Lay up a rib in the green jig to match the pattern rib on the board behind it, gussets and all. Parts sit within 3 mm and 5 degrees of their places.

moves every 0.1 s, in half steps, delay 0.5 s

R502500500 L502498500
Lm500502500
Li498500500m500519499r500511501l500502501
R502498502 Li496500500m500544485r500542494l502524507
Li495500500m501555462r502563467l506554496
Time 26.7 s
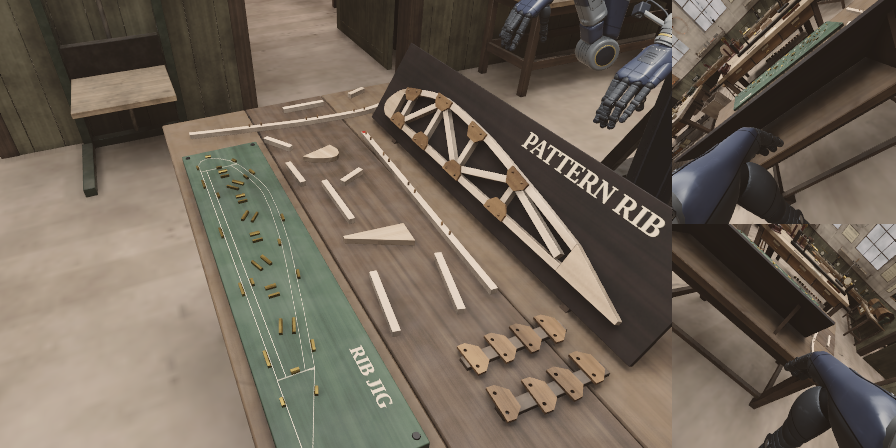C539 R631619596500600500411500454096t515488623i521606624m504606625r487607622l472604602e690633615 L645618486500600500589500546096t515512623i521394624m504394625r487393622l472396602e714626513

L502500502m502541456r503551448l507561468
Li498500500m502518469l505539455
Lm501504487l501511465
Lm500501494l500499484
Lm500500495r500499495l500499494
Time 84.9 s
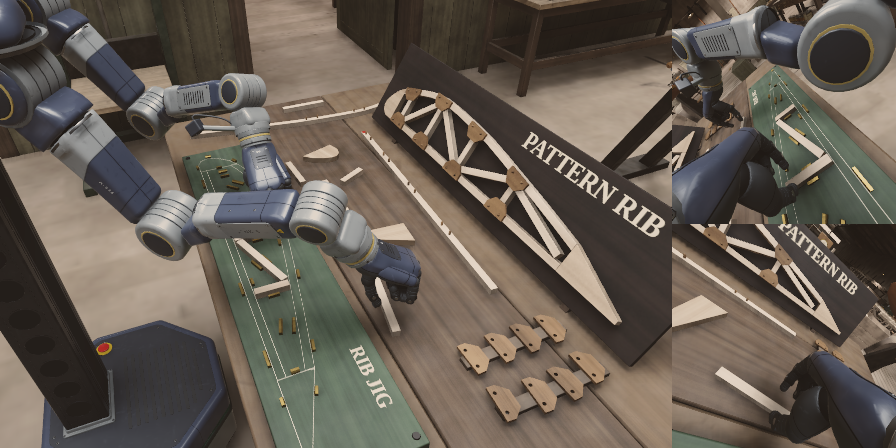C539 R520651392500600500598500521017t515525624i515569626m507544574r490540566l479539560e429627412 L463645442500600500463500593011t515471624i515435626m507456573r490459565l479461559e397622507

R498514502 L496498514500492500500
R496528502 L494498526500484500500
R496532502 L494500532500482500500
R498524502t500504500i500495500 L494500536500480500500
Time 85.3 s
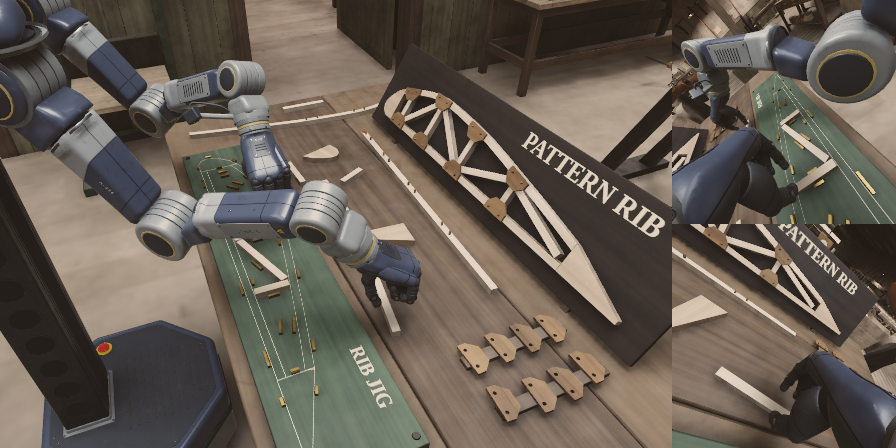C539 R520651392500600500598500521017t515525624i515569626m507544574r490540566l479539560e429627412 L463640441500600500463500593011t515471624i515435626m506457574r490460566l479461559e398621507

R498514502t500505500 L490500560500464500500
Ri500494500 L486498588500444500500t499501500i500499500
R496498502t500504500i500494500 L482498608500434500500
Rt500504500i500494500 L482500616502430500500t500501500
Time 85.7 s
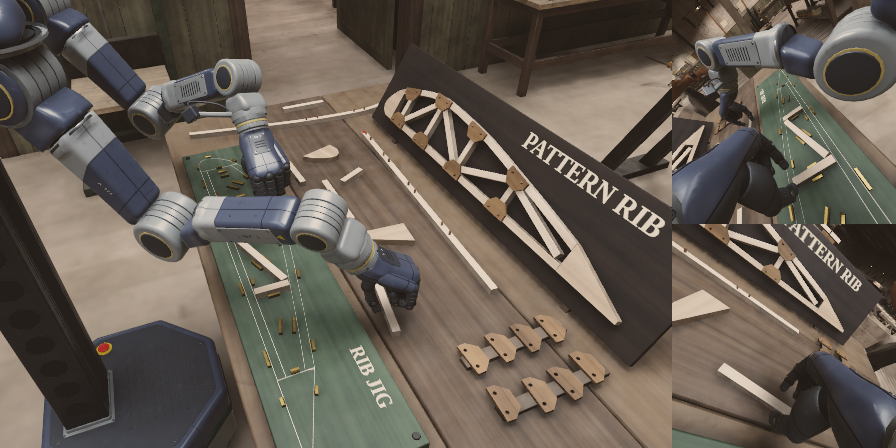C539 R520656392500600500598500521017t515525624i515569626m507544574r490540566l479539560e428628413 L463640445500600500456500590011t515471624i515435626m506457574r490460566l479461559e397622508

Rt500504500i501494500 L482500618502426500500
Rt500504500i501494500 L484500618502426500500t500501500
Rt500501500i500498500 L484500618500426502500
Rt501507498i501492497m500500499r500500499l500500499 L484500618500426502500i500499500
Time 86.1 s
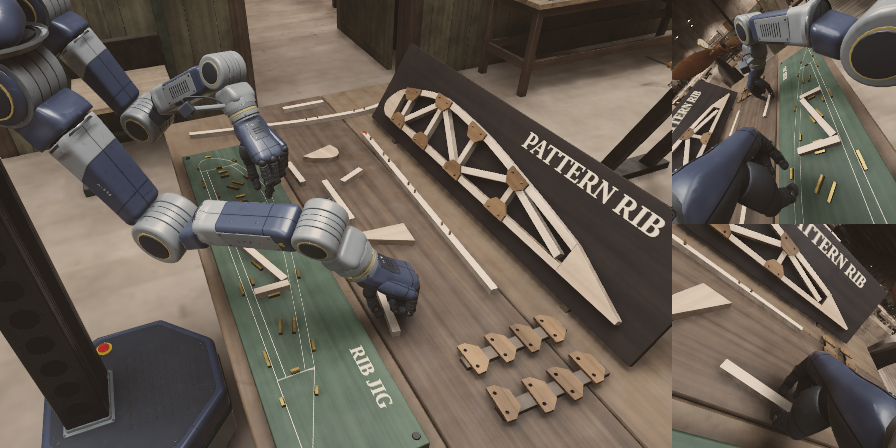C539 R520659392500600500598500521009t515529624i515564626m507544575r490540566l479539560e427629413 L461640460500600499430501571011t515472624i515434626m506457574r490460566l479461559e389629513

Rt501513495i502487494m500500497r500500497l500500497 L484498618502426500500
Rt502517494i503483493l501500497 L484498620502426500500t500501500
Rm500500497r500500497 L484500620502426502500
R498492500t502517495m500500497r500500497l501501497 L484500618502426502500
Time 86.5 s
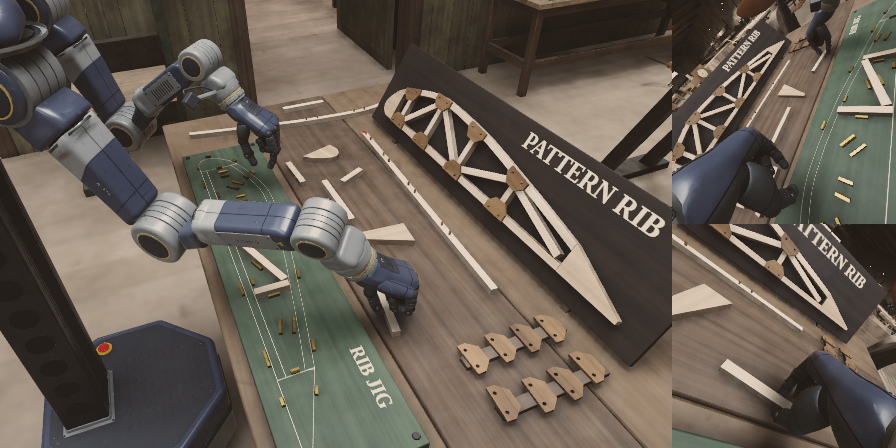C539 R520658392500600500598500521004t515532625i516558626m507544575r490540566l479539560e427629413 L458640485500600500403501524013t515473624i515434626m506457574r490460566l479461559e377636517

R498470500m500500497 L484500618502426500500
R496444504m500500497r499500497l500500498 L482500618502426500500t500501500i500499500
R484428518m500500497r499500497l500500498 L482498620500426502500
R468428538500502500500 L484498620500426500500
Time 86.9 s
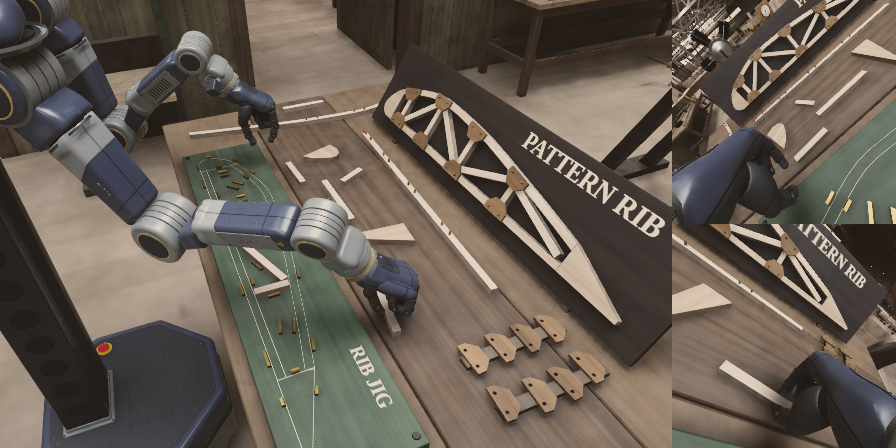C539 R520659392500600500598500521002t515533624i516557625m507544572r491540563l479539557e427629413 L455640511500600499405500469014t515473624i515433626m506456574r490460566l479461559e371638518

R446454566500506500500m500500497r500501498l500501498 L484500620502426500500
R426482588500508500500 L484500618502426502500
R416496598500508502500m500500497r500501498 L484498618500428500500
R416500600500508502500r500501499l500501499 L484498618500428500500t500501500i499499500
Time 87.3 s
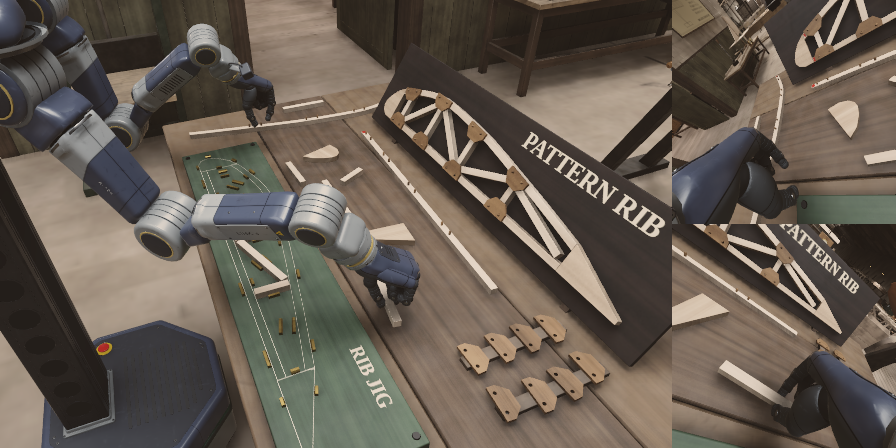C539 R519651392500600500598500521002t515534624i516557625m507544568r490540560l479539554e428628413 L452640537500600500436500423015t515474624i515433626m506456574r490460566l479461559e372637519

R416500600500508500500 L482498616502428500500
R416500600502508500500m500501499r500502499l500501499 L484498608502432500500
R416500600502506502500 L486500588502446500500i500499500
R416502600500506502500 L490498564502460500500
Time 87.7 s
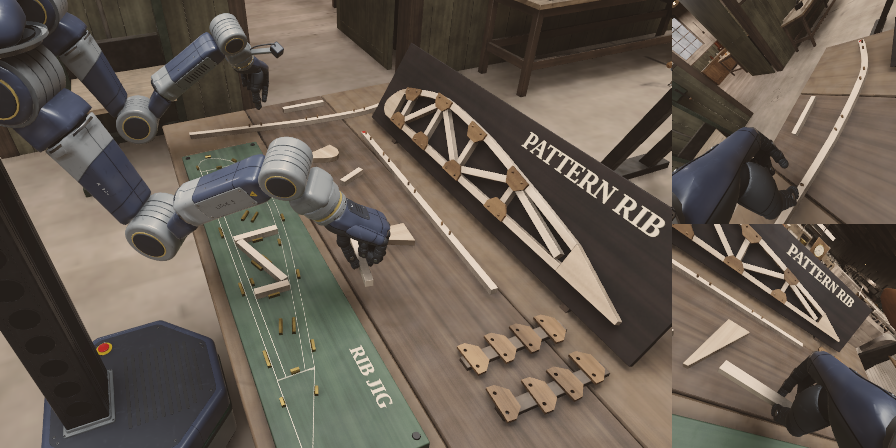C539 R507643408501600500599499516002t515534624i516557625m507544565r490541558l479540552e422632418 L449640562500600499486499401015t515475624i515432626m506456574r490460566l479461559e380634523

R418502598500508502500 L492498542502472500500
R420500594502508502500 L496498526500482500500
R432498580502506502500 L496498522500486500500
R446500562500504500500 L496498520500488500500
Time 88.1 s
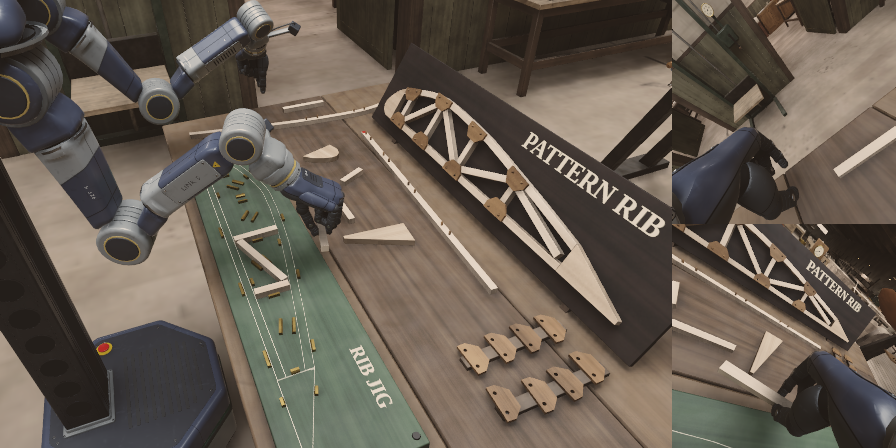C539 R489642429501600500599499510002t515534624i516557625m507545563r490542556l478541551e405639422 L446640587500600499537499407016t515475624i515432626m506456574r490460566l479461559e391626530

R464500542500504500500 L498498512502492500500
R478500526
L498498498
R496500502
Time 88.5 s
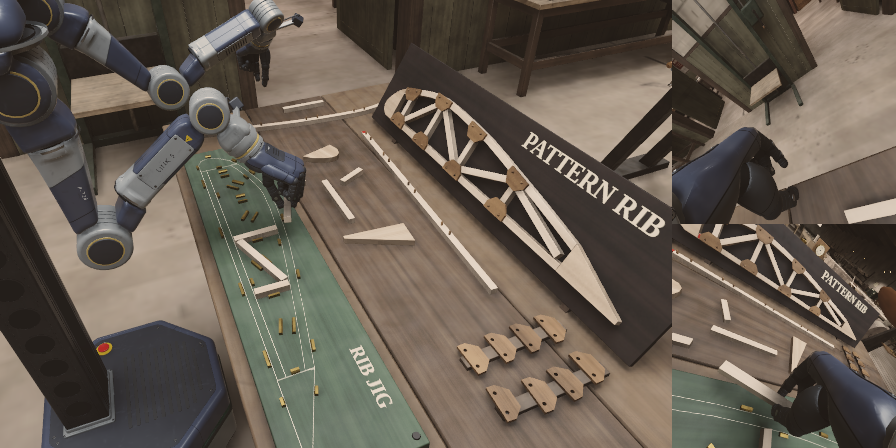C539 R474643448501600500600499505002t515534624i516557625m507545563r490543556l478542551e393641422 L445640595500600500554500416016t515475624i515431626m506456574r490460566l479461559e397620535

R498498498
hold
B500501499
B499507489
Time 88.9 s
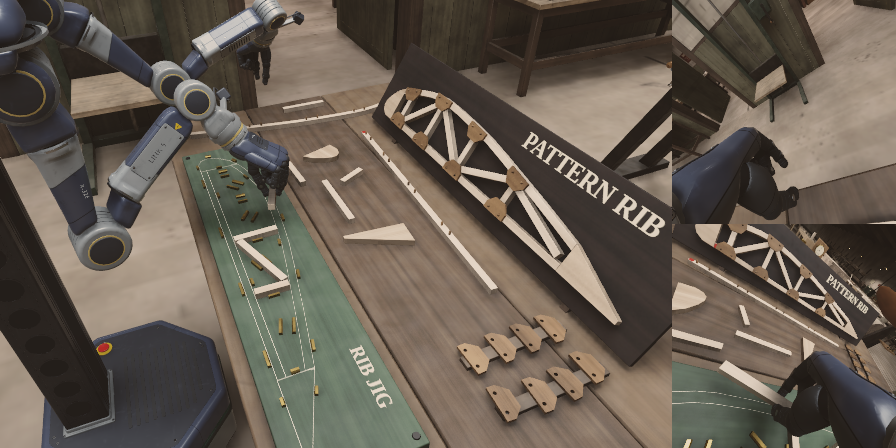C539 R466643459501600500600499503002t515534624i516557625m507545563r490543556l478542551e391641421 L444640598500600500559500419016t515475624i515431626m506456574r490460566l479461559e398617537

B498518473
B496529456
B495537444
L494502506 B495540440
B496537445
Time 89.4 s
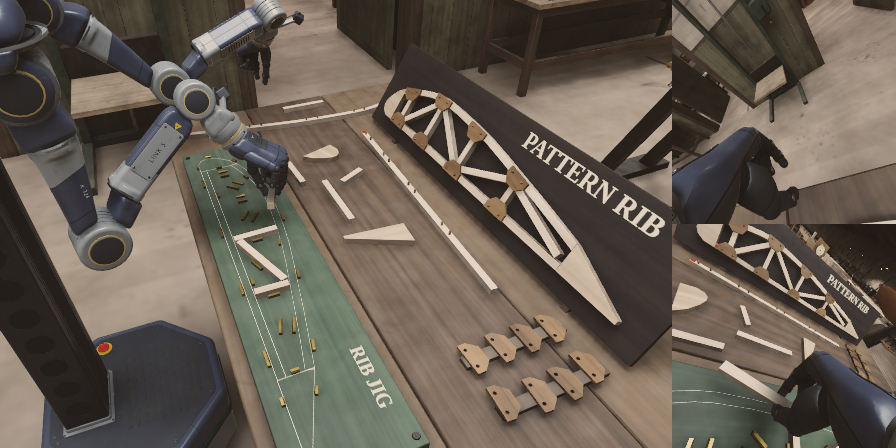C539 R465643459500600500600500503002t515534624i516557625m507545563r490543556l478542551e391641421 L444640598500600500559500419016t515475624i515431626m506456574r490460566l479461559e398618537

B497529456
L502498494500500500500 B498518473
hold
hold
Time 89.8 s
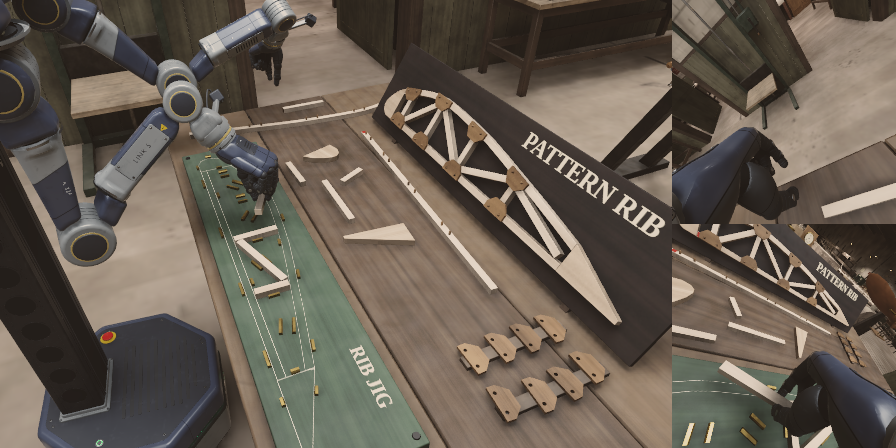C539 R459643454500600500600500491002t515534624i516557625m507545563r490543556l478542551e381641426 L455640595500600501549501413016t515475624i515431626m506456574r490460566l479461559e402618540

hold
hold
hold
L498500504
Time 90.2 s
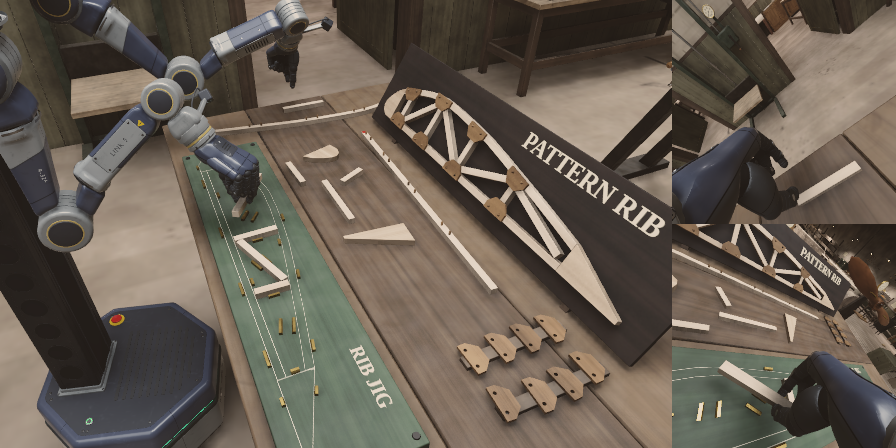C539 R452642452500600500597499477002t515534624i516557625m507545563r490543556l478542551e371641434 L466641592500600500537500407016t515475624i515431626m506456574r490460566l479461559e406618544

hold
hold
hold
R496518496500504500500
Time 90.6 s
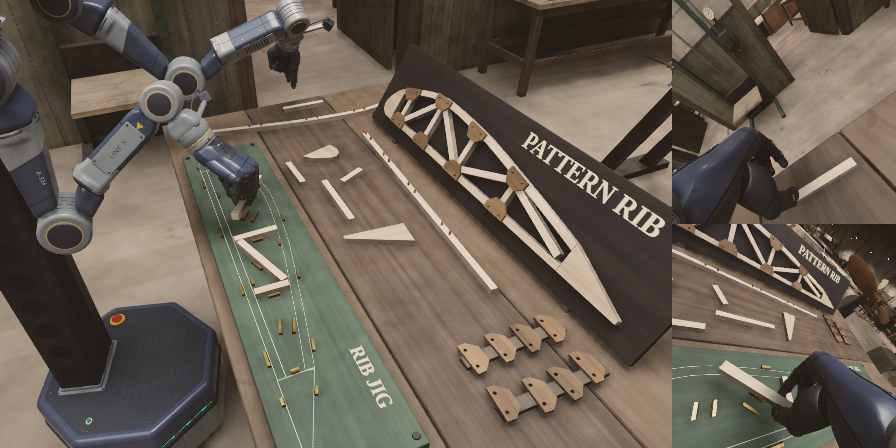C539 R452643451500600500597500477002t515534624i516557625m507545563r490543556l478542551e371641434 L466640591500600500537500407016t515475624i515431626m506456574r490460566l479461559e406618543

R494538494500508500500
R496540496500506500500
R498532498
R498520496
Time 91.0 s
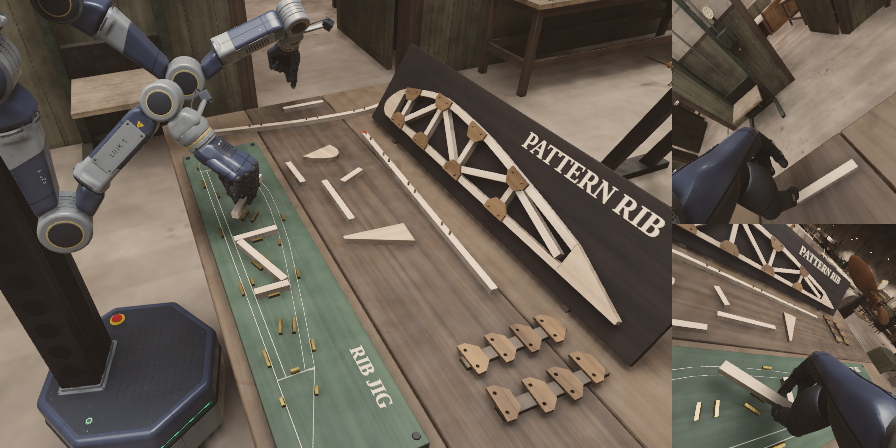C539 R452643452500600500597500477002t515534624i516557625m507545563r490543556l478542551e371641434 L466640592500600500537500407016t515475624i515431626m506456574r490460566l479461559e406618544

R496510492
R496510494
R498514496t502513496i502488496
R498510498t501504499i501496499
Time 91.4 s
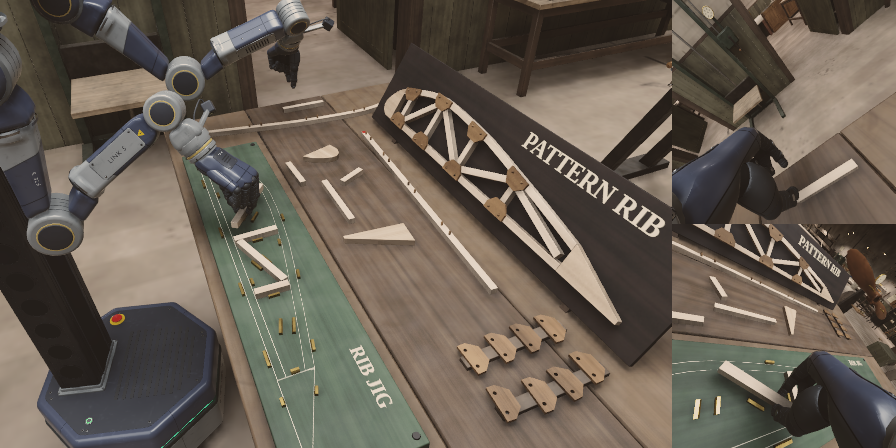C539 R451649451500600500597500474002t515534624i516557625m507545563r490543556l478542551e366642432 L466640592500600500537500407016t515475624i515431626m506456574r490460566l479461559e406618544

Rt500499500i500501500
Rt500498500i500502500
Rt500497500i500503500
Rt500496500i499504500
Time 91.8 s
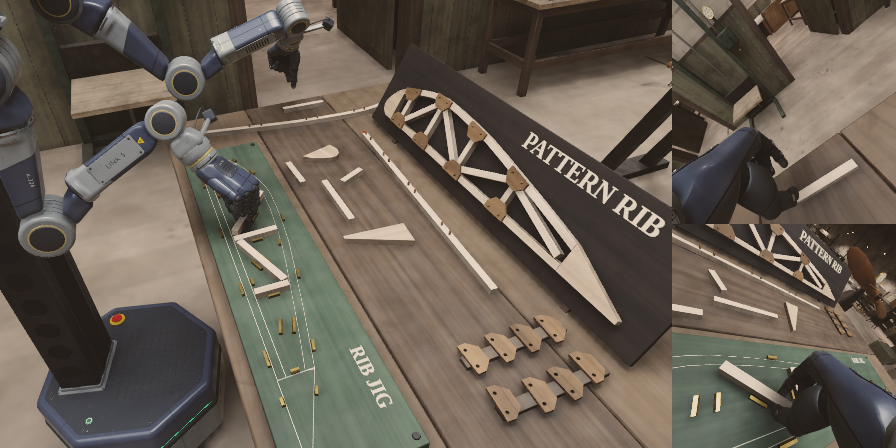C539 R451652450500600500596500474002t515534624i516557625m507545563r490543556l478542551e363642432 L466640592500600500537500407016t515475624i515431626m506456574r490460566l479461559e406618544

Rt500496500i499505500m500498503r500500503l500499504
Rt500498500m500499504r500499504l500499503
Rm499499508r500498507l501498506
Rr500499504l500499503
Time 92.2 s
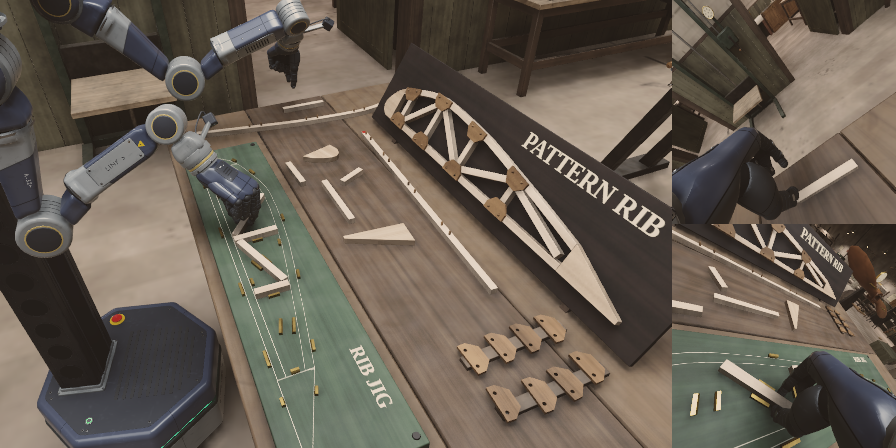C539 R451654450500600500596500474005t515532624i516559626m507545563r490543556l478542551e362642431 L466640592500600500537500407016t515475624i515431626m506456574r490460566l479461559e406618544

R498494500m500500503r499501503l500500503
R500470502m500500502r500500502l500500502
R504448510500496500500i500501500m500500502r500500502
R520448542500482500500
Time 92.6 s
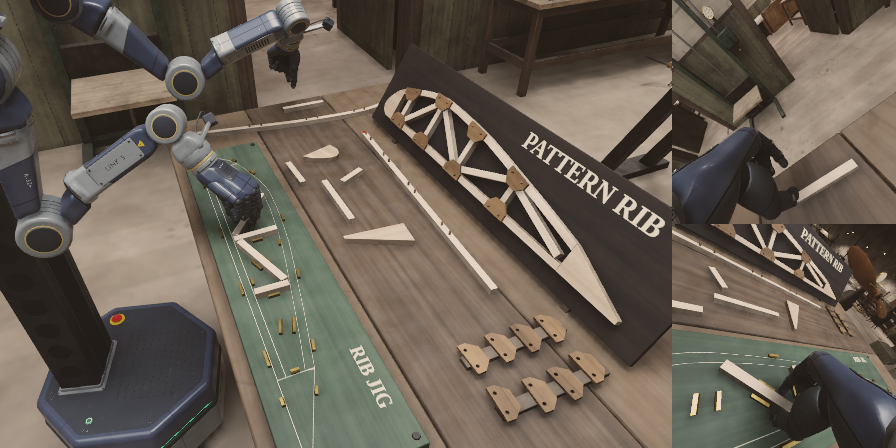C539 R451654450500600500596500474011t515528624i515564626m507544566r490542559l478541554e362642431 L466640592500600500537500407016t515475624i515431626m506456574r490460566l479461559e406618544

R538460576500466500500t500498500i500502500m500500502r500499501l501500501
R550478598500456500500r500499501
R556492608500452500500t500498500i500502500
R558498610502452500500r500500501
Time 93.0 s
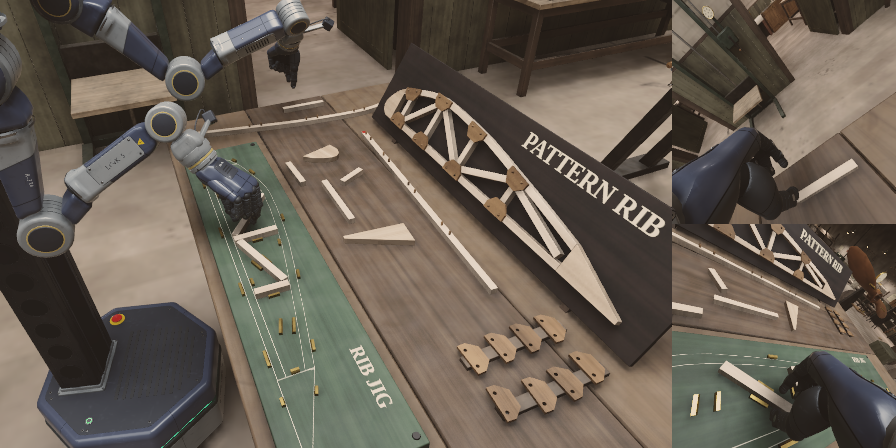C539 R451651450500600500596500474011t515528624i515565626m506543571r490542563l478540558e364642432 L466640592500600500537500407016t515475624i515431626m506456574r490460566l479461559e406618544

R556500610502452500500t500498500i500502500r500500501
R552508604502454500500
R546520592502458498500t500499500
R530536560502472498500
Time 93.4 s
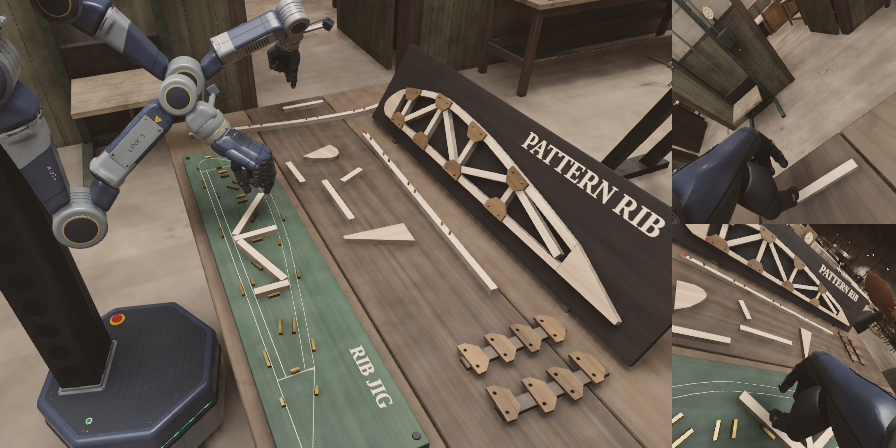C539 R457643461500600500600500491013t515527624i515567626m506543573r490541565l479539559e379640437 L466640592500600500537500407016t515475624i515431626m506456574r490460566l479461559e406618544

R512546526502488498500
R502532506
R498512498
hold
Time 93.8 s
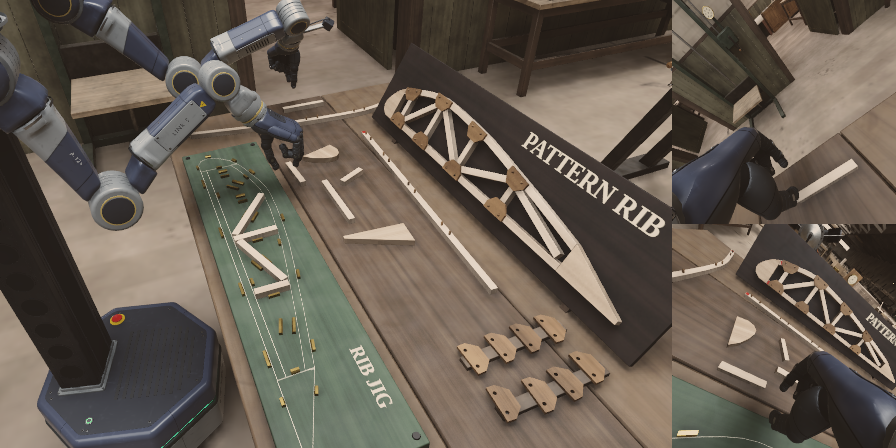C539 R472643488499600499595501531016t515525624i515569626m506543574r490540566l479540559e394635443 L466640592500600500537500407016t515475624i515431626m506456574r490460566l479461559e406618544

hold
hold
hold
hold
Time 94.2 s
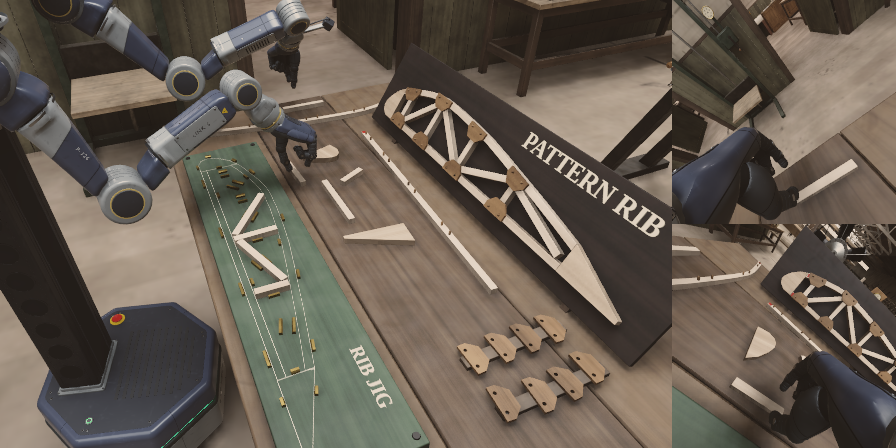C539 R476651497500600500590500543017t515525624i515569626m506543574r490540566l479540559e396634444 L466640592500600500537500407016t515475624i515431626m506456574r490460566l479461559e406618544

R498498496
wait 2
R498500498
hold
R498508498 L500510496
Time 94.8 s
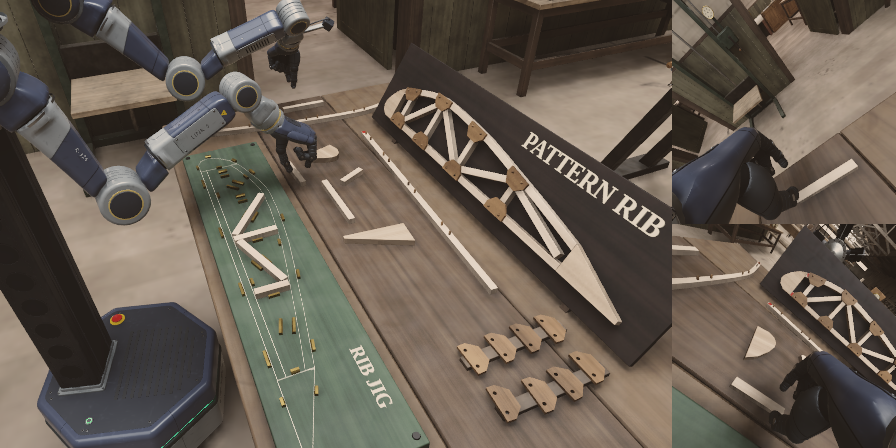C539 R476651496500600500590500543017t515525624i515569626m506543574r490540566l479540559e395634444 L466640592500600500537500407016t515475624i515431626m506456574r490460566l479461559e406618544

R498522500 L502532492
R498530500 L504548490500502500500
R498530500 L506548488
R498522500t500505500i500493500 L504534490
R498510500
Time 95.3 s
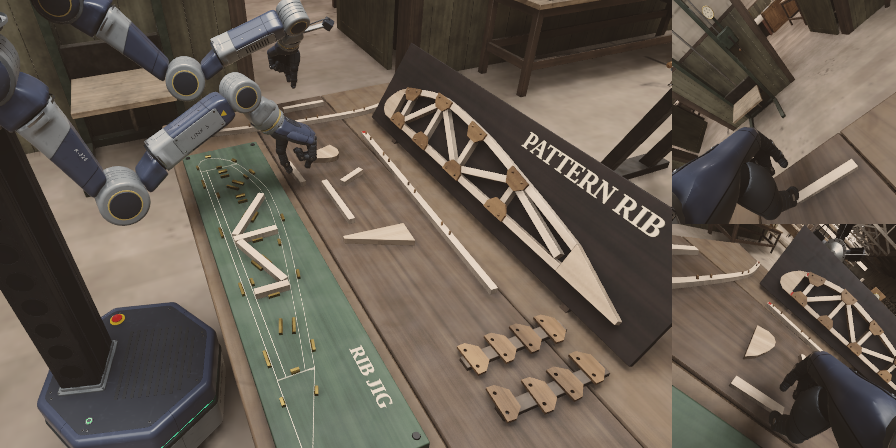C539 R476652496500600500590500543017t515525624i515569626m506543574r490540566l479540559e395634444 L466640592500600500537500407016t515475624i515431626m506456574r490460566l479461559e406618544

Rt500505500i500493499 L498502498
Rt500504500i500493499
Rt500504500i500494500
Rt500504500
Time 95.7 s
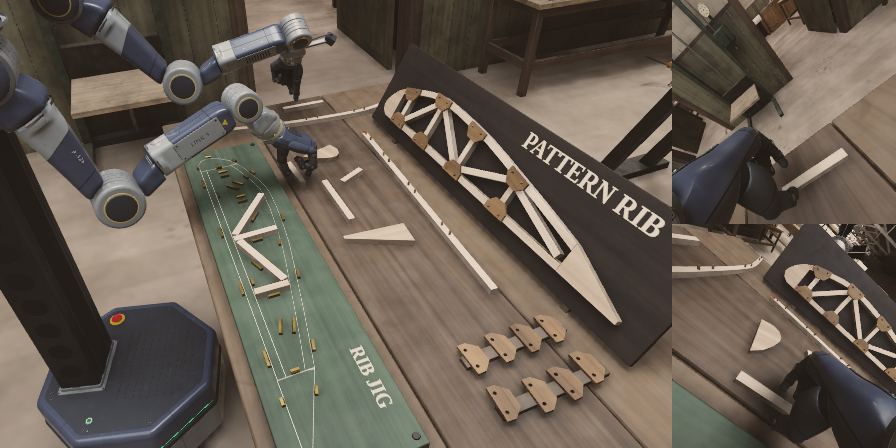C539 R476658496500600500590500543016t515525624i515569626m506543574r490540566l479540559e393635443 L468650590500600500536500407016t515475624i515431626m506456574r490460566l479461559e405619542

Rt500504500i500497500
Rt500505499i501494498r500500499
Rt501511496i502488495m500500497r500500497l500500498
Rt502517494i503483493
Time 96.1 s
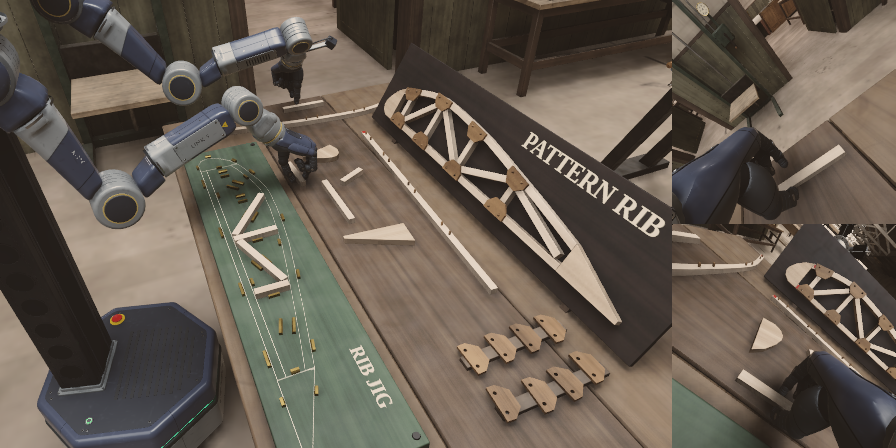C539 R476659496500600500590500543007t515530624i515561625m506543574r490540566l479540559e393635443 L468651589500600500536500407016t515475624i515431626m506456574r490460566l479461559e404620542

R498486498m500500497r500500497l501500497
R498462498t502517494i503484494m500500497r500500497
R494440496500506500500m500500497r500500497l501500498
R484428488500518500500m500500497r500500497l500500498
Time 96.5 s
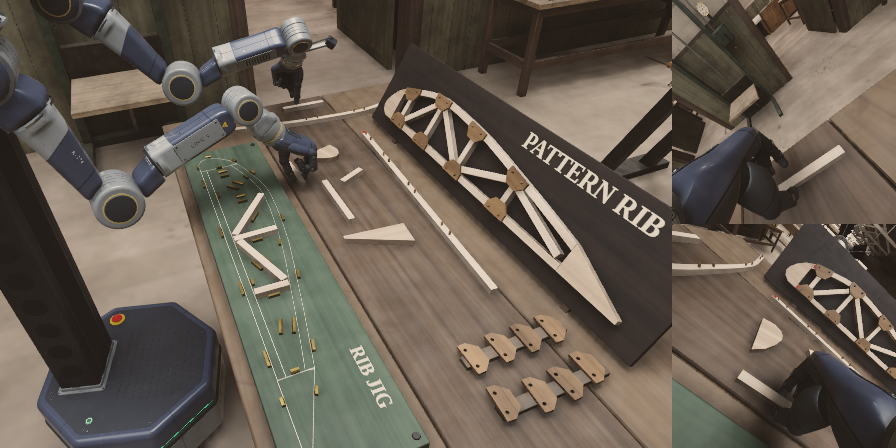C539 R476659496500600500590500543003t515532625i516558626m506543574r490540566l479540559e393635443 L468651589500600500536500407016t515475624i515431626m506456574r490460566l479461559e404620542

R472436480500536500500
R458460470500554500500t502516495i502483493m500500497r500500497l500500498
R450482466500564502500
R448492464500568502500m500500497r500501498l500501498
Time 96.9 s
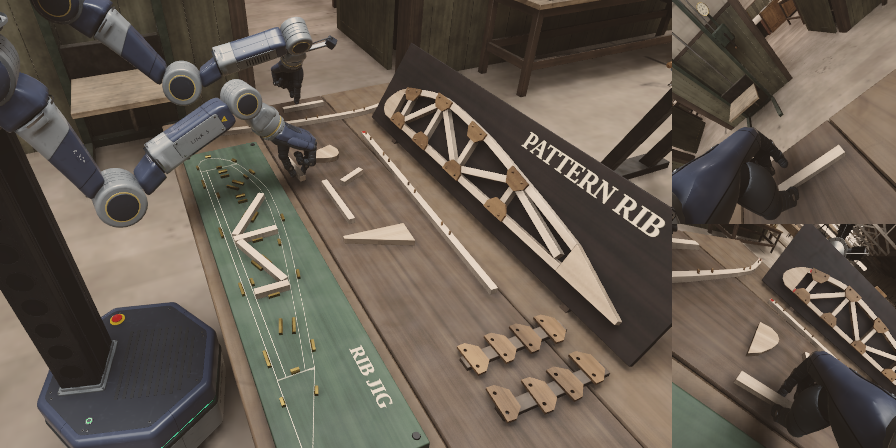C539 R476653496500600500591500542002t515533624i516557625m506543570r490540562l479540556e394635443 L468651589500600500536500407016t515475624i515431626m506456574r490460566l479461559e404620542

R448498462498570500500
R448498462498570500500
R448496462498568502500m500501498r499501499l500501499
R448496462500568502500
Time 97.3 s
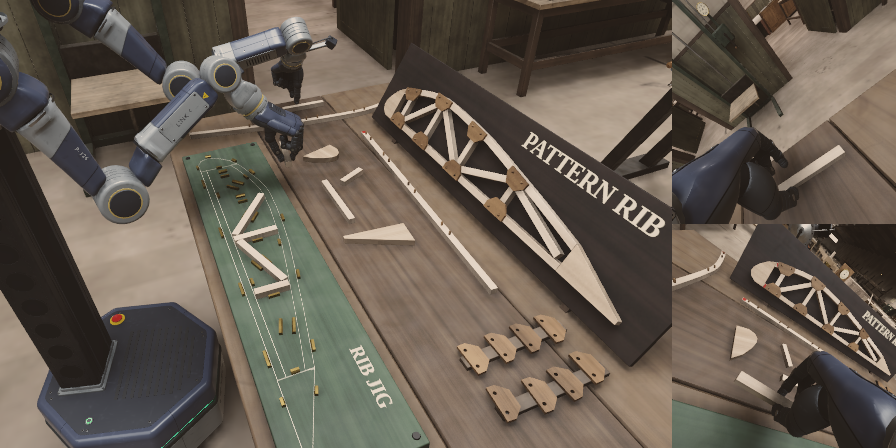C539 R469642491500600501599499512002t515534624i516557625m507544566r490540559l479540553e394634445 L468651589500600500536500407016t515475624i515431626m506456574r490460566l479461559e404620542

R454496468500562500500e476498536
R464498476498548500500r500501499e456498556
R470500482498536502500e450494562
R472500480498534502500e452490558
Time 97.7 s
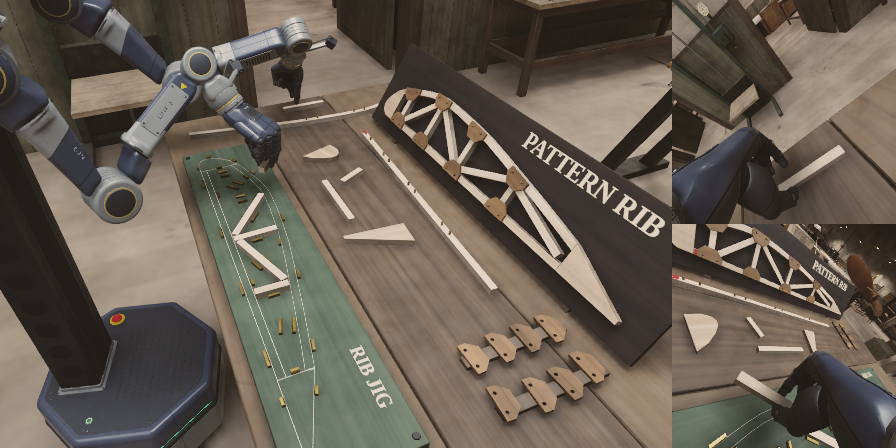C539 R460641484501600501595500468002t515533624i516557625m507544564r491541557l479541552e389636447 L468651589500600500536500407016t515475624i515431626m506456574r490460566l479461559e404620542

R472498480498536500500e454486556
R470498478498538500500e456480558
R472498478500536502500e462478552
R478498484500526502500e476482536
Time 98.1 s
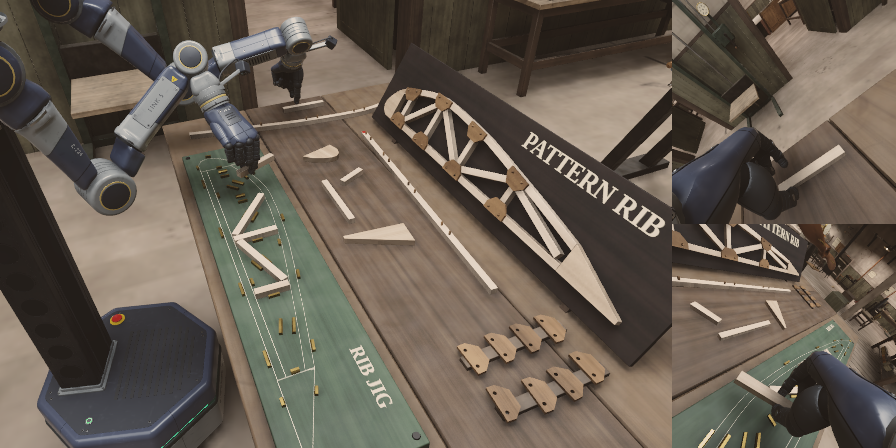C539 R450641477501600501570500428002t515534624i516557625m507545563r490542556l478541551e384636454 L468651589500600500536500407016t515475624i515431626m506456574r490460566l479461559e404620542

R488500490498514500500e488490520
R494500496
hold
hold
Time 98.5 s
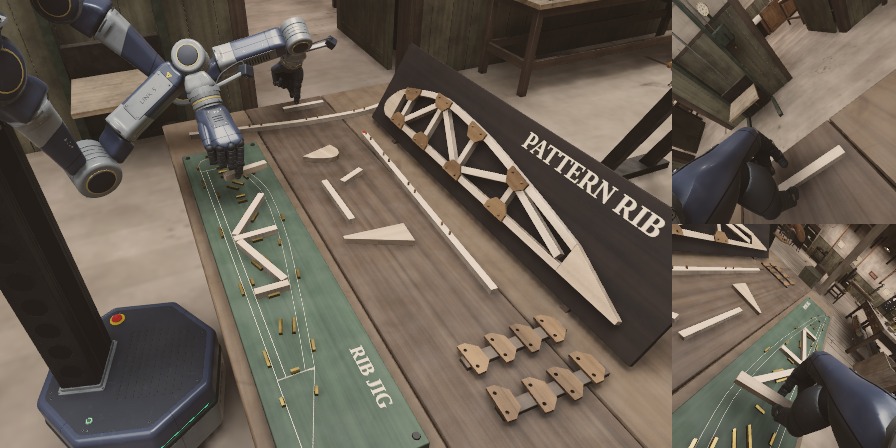C539 R444640473500600500548500412002t515534624i516557625m507545563r490542556l478541551e373633466 L468651589500600500536500407016t515475624i515431626m506456574r490460566l479461559e404620542

hold
hold
hold
hold
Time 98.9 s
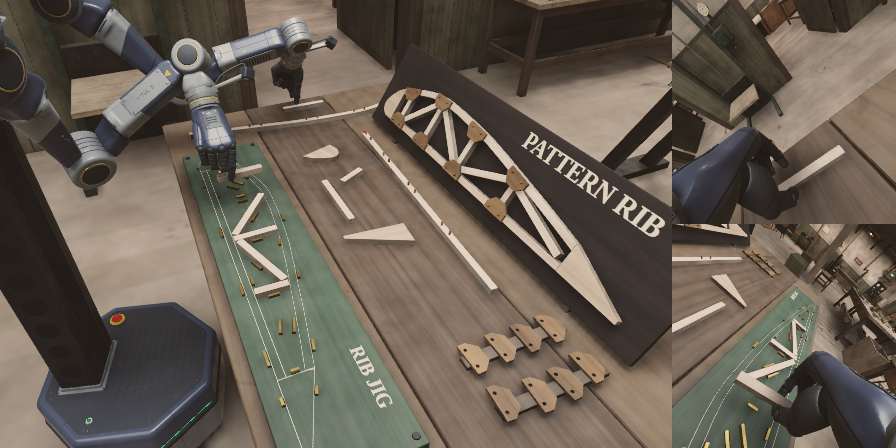C539 R442640472500600500539500408002t515534624i516557625m507545563r490542556l478541551e369631471 L468651590500600500536500407016t515475624i515431626m506456574r490460566l479461559e404620542

hold
R498516494500502500500e490500500 L498512498
R496532490e480502498 L496526500
R496538488502502500500e476502498 L496532500
R496532490502502500500e480500500 L498526500
R496518494500502500500e490498502 L498514500
hold
L498498498
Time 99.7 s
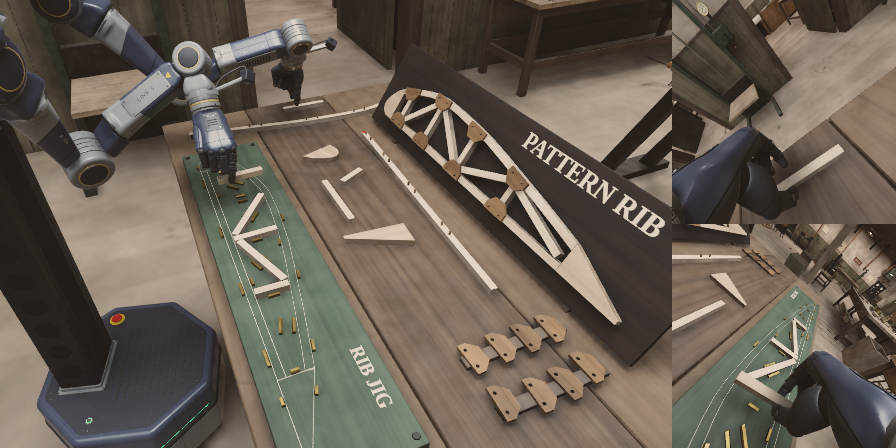C539 R442642471500600500539500408002t515534624i516557625m507545563r490542556l478541551e369631471 L468652590500600500536500407016t515475624i515431626m506456574r490460566l479461559e404620542

Lt500496501i500505500
Lt500496500i500506500
Lt500495500i500506500
Lt500494500i500507500
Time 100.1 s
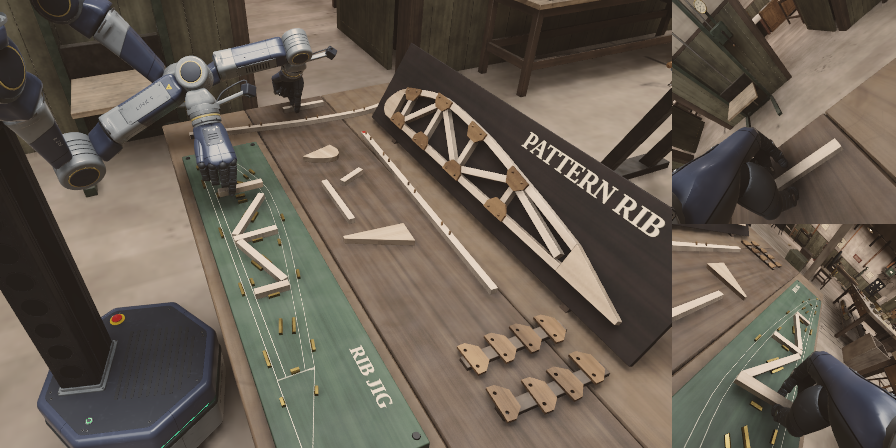C539 R441648470500600500537500407002t515534624i516557625m507545563r490542556l478541551e364631471 L468658590500600500536500407016t515475624i515431626m506456574r490460566l479461559e403621542

Li501506500
Lt500496500i501507500
Lt500495500i501507500
Lt501494498i501507497r500500499
Lt501487495i502513494m500500497r500500497l500499498
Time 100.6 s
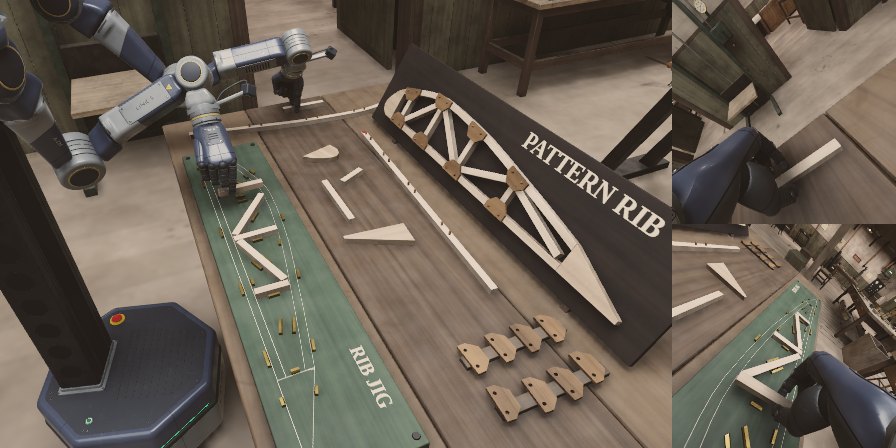C539 R441648470500600500537500407002t515534624i516557625m507545563r490542556l478541551e364631471 L468658590500600500536500407010t515472624i515436626m506457574r490460566l479461559e403621542

Lt502482493i503517492l501500497
Lm500500497r500500497l501499497
Lm500500497r500500497l501499497
L498494498m500500497r500500497
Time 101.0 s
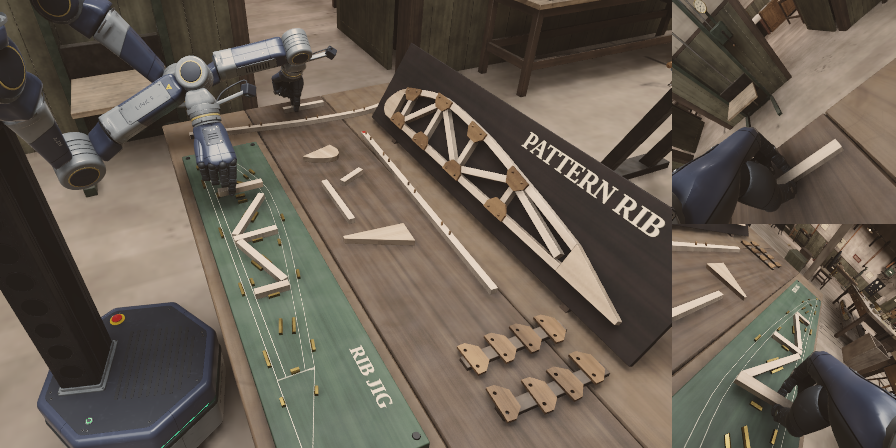C539 R441648470500600500537500407002t515534624i516557625m507545563r490542556l478541551e364631471 L468658590500600500536500407004t515468625i516441627m506457574r490460566l479461559e403621542

L498476498m500500497r500500497l500500498
L498456498m500500497r500500497l500500498
L498438498
L498428498m500500497r500499498l500499498
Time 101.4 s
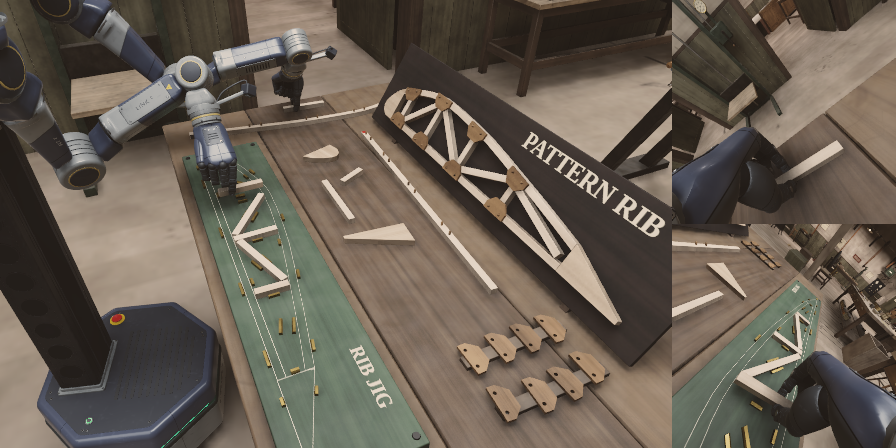C539 R441648470500600500537500407002t515534624i516557625m507545563r490542556l478541551e364631471 L468658590500600500536500407002t515466624i516443625m506456571r490460563l479461557e403621542

L498436498
L498454498m500500497r499499498
L498476500
Lm500499498r499499499l500499499
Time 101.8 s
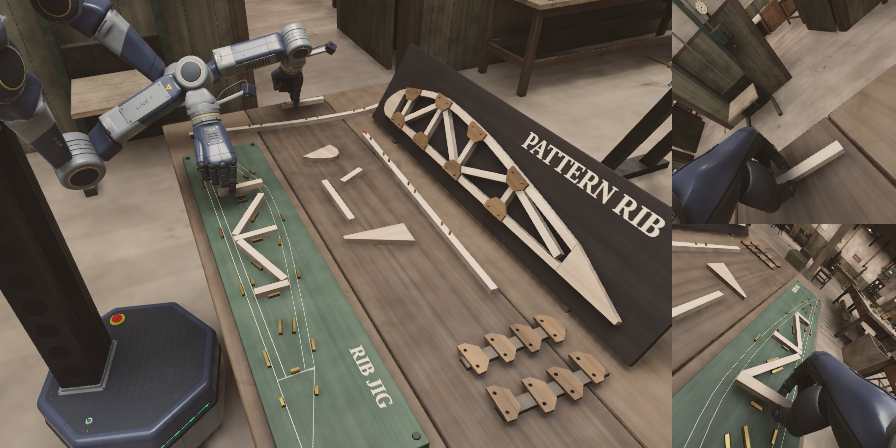C539 R441648470500600500537500407002t515534624i516557625m507545563r490542556l478541551e364631471 L468654590500600500536500407002t515466624i516443625m506456568r491460559l479460554e404620542

hold
hold
R496510500500502500500 Lr500498499
R494520500500504500500e490498504
